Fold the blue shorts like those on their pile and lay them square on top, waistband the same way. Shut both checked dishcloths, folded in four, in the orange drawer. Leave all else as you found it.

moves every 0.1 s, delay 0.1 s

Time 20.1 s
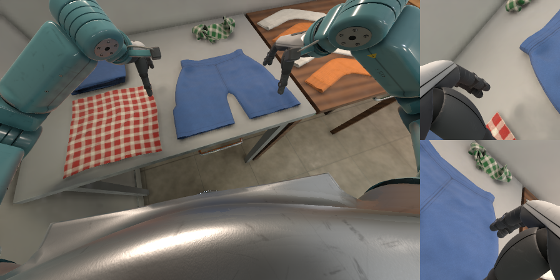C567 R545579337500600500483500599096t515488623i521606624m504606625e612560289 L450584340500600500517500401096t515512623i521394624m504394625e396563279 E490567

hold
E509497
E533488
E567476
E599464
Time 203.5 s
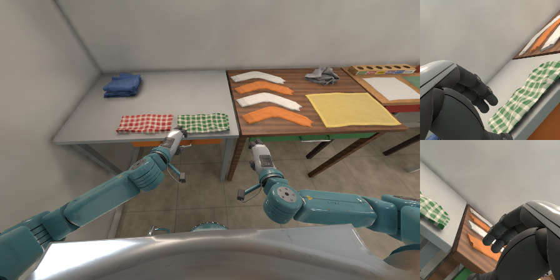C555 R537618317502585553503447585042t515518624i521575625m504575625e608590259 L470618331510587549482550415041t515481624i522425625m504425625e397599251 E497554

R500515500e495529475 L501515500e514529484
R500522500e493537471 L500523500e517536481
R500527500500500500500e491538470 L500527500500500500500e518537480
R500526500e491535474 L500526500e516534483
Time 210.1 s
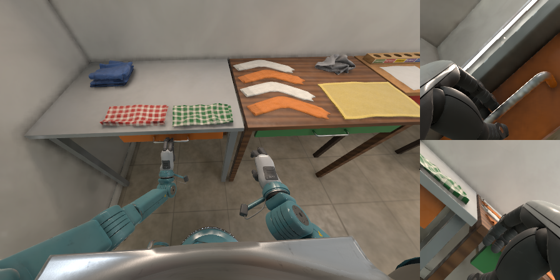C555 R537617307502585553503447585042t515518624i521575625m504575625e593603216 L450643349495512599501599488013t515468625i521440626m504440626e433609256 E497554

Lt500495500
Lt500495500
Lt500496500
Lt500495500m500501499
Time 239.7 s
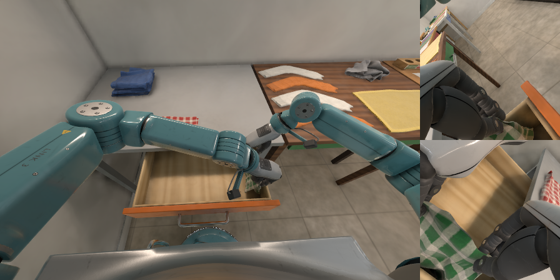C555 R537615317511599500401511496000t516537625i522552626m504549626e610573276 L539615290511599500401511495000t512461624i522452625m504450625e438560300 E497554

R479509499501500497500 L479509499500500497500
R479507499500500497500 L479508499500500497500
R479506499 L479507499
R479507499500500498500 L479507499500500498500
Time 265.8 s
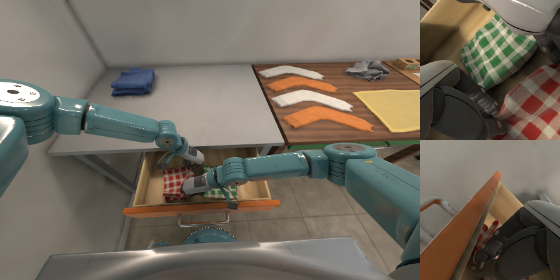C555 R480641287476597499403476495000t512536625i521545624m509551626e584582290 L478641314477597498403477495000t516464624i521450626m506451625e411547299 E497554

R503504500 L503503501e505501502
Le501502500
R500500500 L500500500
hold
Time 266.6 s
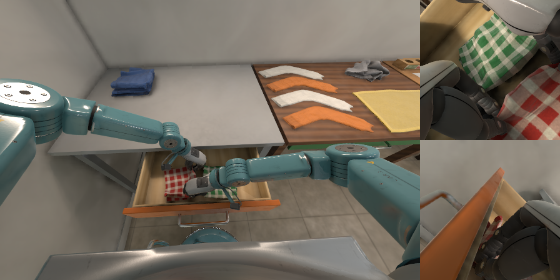C555 R481643287476597499403476495000t512536625i521545624m508551626e585582290 L480643315476597499403476495000t516464624i521450626m506451625e413547299 E497554

Rt503491499i500522502m498517500 Lt500508499i500483500m498480501
Rt504481501i500529502m501522501 Lt500517500i500477500m499476500
Rt504476501i500527500m500521501 Lt500522501i499478500m499478500
Rt501485501i500515500 Lt500515501i500485500m500489500
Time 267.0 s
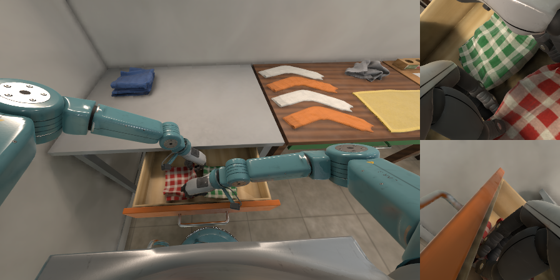C555 R481643287476597499403476495026t515527624i521567626m505568625e585582290 L480643315476597499403476495025t516473624i521433626m504431625e413547299 E497554

Rt500495500i500504500m500504500 Lt500505500i500495500m500496500
Rm500501500
Rt500501500
hold
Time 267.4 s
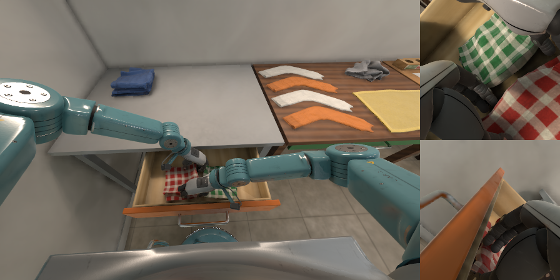C555 R481643287476597499403476495042t515518625i521575626m504575625e585582290 L480643315476597499403476495042t515482624i521425626m504425625e413547299 E497554

hold
R500499500
L501499500
R501498500 L501498500
R503497500 L502497500
R503497500 L503497500
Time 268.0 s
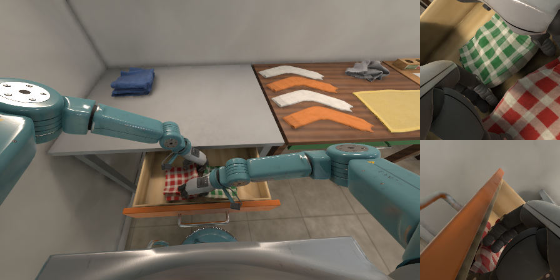C555 R481642287476597499403476495042t515518625i521575626m504575625e585582290 L480642315476597499403476495042t515482624i521425626m504425625e413547299 E497554

R504496501 L504496500
R505495501 L505495500
R505494500 L505493500
R505492499 L506492500
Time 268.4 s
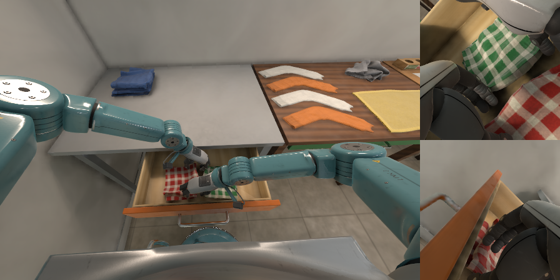C555 R483640287476597499403476495042t515518625i521575626m504575625e587580290 L482640315476597499403476495042t515482624i521425626m504425625e414546300 E497554

R505489500 L506489500
R505486501 L505486500
R505483501500500499500 L503483501500500499500
R504480500500500498500e503487507 L501481501500500497500
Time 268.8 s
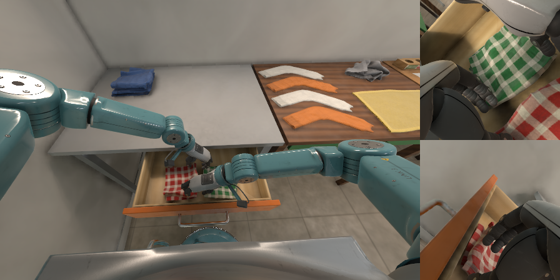C555 R485634287476597499403476495042t515518625i521575626m504575625e590577290 L484634315476597499403476495042t515482624i521425626m504425625e414543300 E497554

R504475500500500497500 L500476500500500496500
R507469500500500495500 L498470500500500495500
R512466500500500495500 L495466500500500493500e478483491
R517468500500500495500 L490466499500499493500
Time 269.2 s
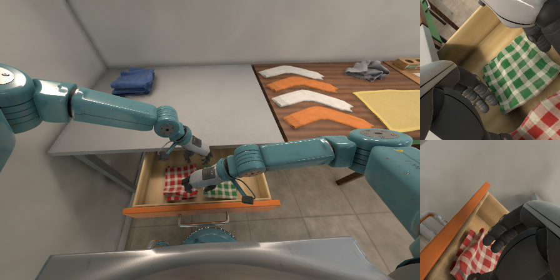C555 R489622287482598500402482495042t515518625i521575626m504575625e592569294 L483622315484599499401484495042t515482624i521425626m504425625e407537297 E497554

R522472500500500495500 L486468499501499493500
R527476500500500495500 L483470500501498494500
R531481499500500495500 L480473500500498494500
R533485498500500495500 L477475501500498494500
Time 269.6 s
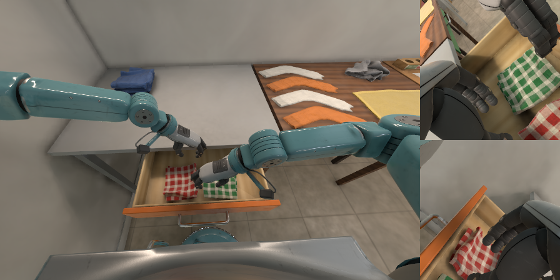C555 R498612287488599500401488495042t515518625i521575626m504575625e598561293 L478610315492600500401492493042t515482624i521425626m504425625e398533292 E497554

R534489496499500496500 L474478502500497494500
R535493495499500496500 L472481504500496494500
R536497494500500495500 L472483505500495494500e475499475
R537499494500499495500 L471485505500495495500
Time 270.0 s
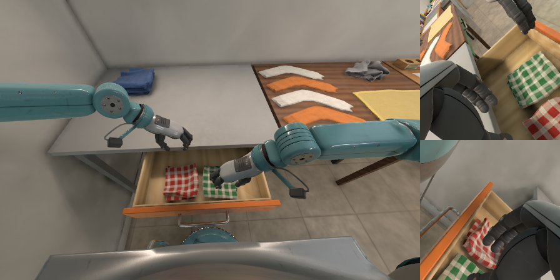C555 R515608285495600500400495496042t515518625i521575626m504575625e613552284 L466600316503600500401503487042t515482624i521425626m504425625e382533279 E497554

R534501494500499496500 L473487505501495495500
R527503496500500497500 L477490505501496496500
R518503498499500498500 L485494504500498498500
L493498502
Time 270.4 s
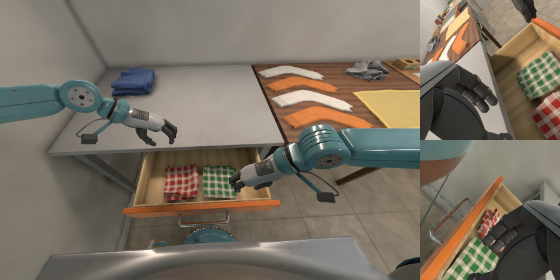C555 R526609284499600500400499495042t515518625i521575626m504575625e620550275 L457596318509600502402509482042t515482624i521425626m504425625e376534272 E497554

R502500500500500499500 L498500501500500500500
L500500500
hold
B496500500
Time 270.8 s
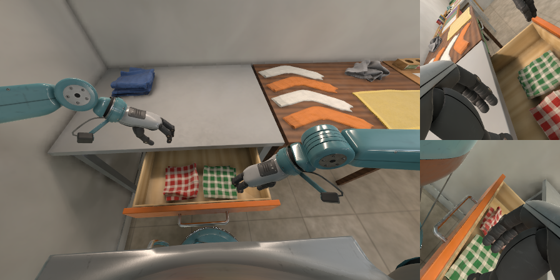C555 R528609283500600500400500495042t515518625i521575626m504575625e621549274 L456596318509600502402509482042t515482624i521425626m504425625e375534270 E497554

B485500500
B469500499
B455500498
B447500498
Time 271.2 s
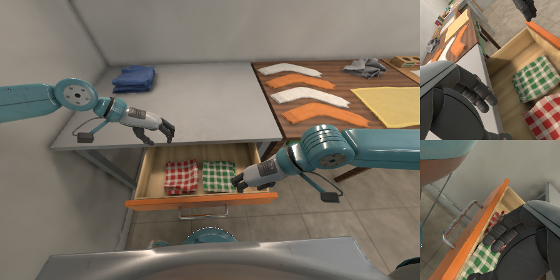C555 R528609283500600500400500495042t515518625i521575626m504575625e621549273 L456596318509600501402509482042t515482624i521425626m504425625e375534270 E497554

B445500499
B449500499
B457500499
B471500499
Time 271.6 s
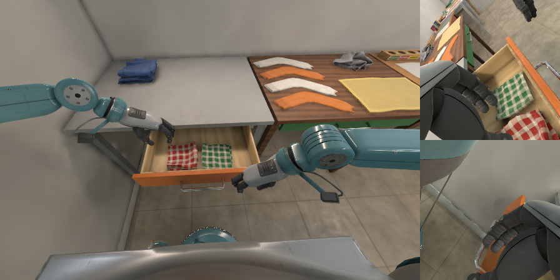C554 R528609284500600500400500495042t515518625i521575626m504575625e621549274 L456596318509600502402509482042t515482624i521425626m504425625e375534271 E497554

B487500499
hold
hold
hold
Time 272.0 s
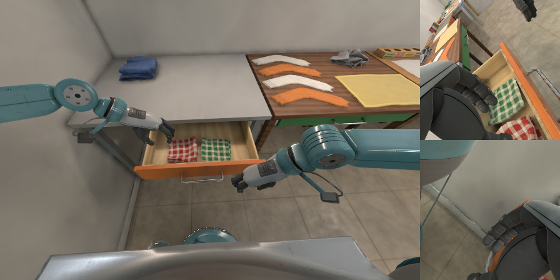C555 R528609283500600500400500495042t515518625i521575626m504575625e621549273 L456596318509600502402509482042t515482624i521425626m504425625e375534270 E497554

hold
hold
hold
R501505507501500500500t500505500i500495500m500496500
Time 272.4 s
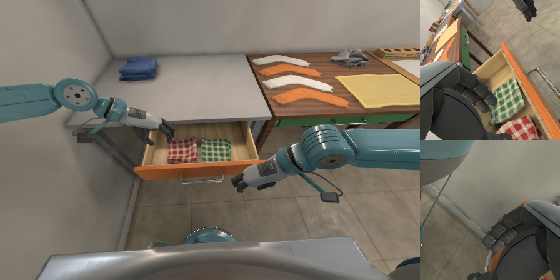C555 R528609283500600500400500495042t515518625i521575626m504575625e621549273 L456596318509600502402509482042t515482624i521425626m504425625e375534270 E497554

R501511515502500500500i500494500m500495500
R502517522503499500500t500505500i500494500m500495500
R502521525504499500500t500505500i500494500m500495500
R502522524507500501500t500505500i500494500m500495500
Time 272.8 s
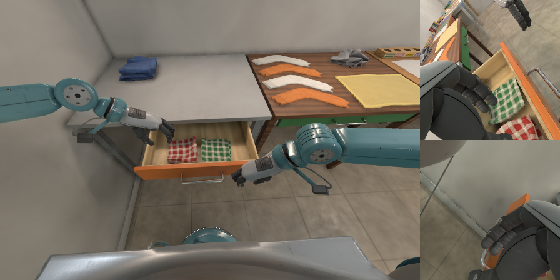C555 R528615292500600504400500494031t516524625i521568626m504570625e620551275 L456596318509600502402509482042t515482624i521425626m504425625e375534270 E497554

R501523520511500501500t500505500i500494500m500495500
R501523514514500500500t500505500i500494500m500495500
R501523509515500500500t500505500i500494500m500495500
R500522505515500501500t500505500i500494500m500495500
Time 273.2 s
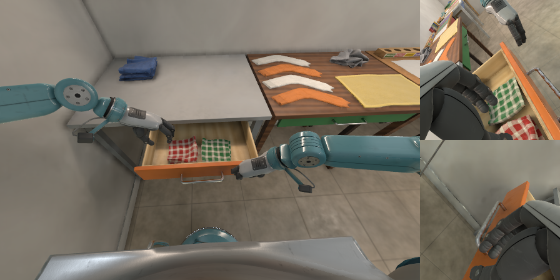C555 R529625299499598522400501494018t516529625i521561626m504564625e619556274 L456596318509600502402509482042t515482624i521425626m504425625e375534270 E497554

R500520503515500501500t499505500i500494500m500495500
R500517502515500501500t499505500i500493500m500495500
R500515501515500501500t500505500i500493500m500495500
R500514501515500501500t500506500m500495500
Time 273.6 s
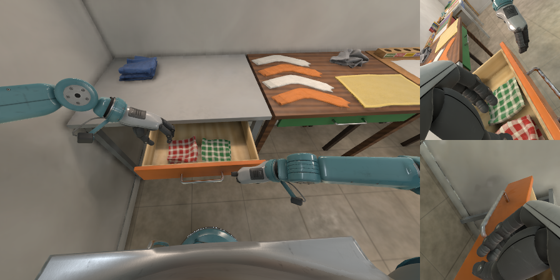C555 R529632301498591542400500494006t515535625i521554626m504558625e620564269 L456596318509600502402509482042t515482624i521425626m504425625e375534270 E497554

R500512501516500501500t500506500m500495500
R500511501516500501500t500506500i500498499m500495500
R500510501515500501500t500505498i500496498m500498499
R500510502515500501500t502517493i499489495m500495497
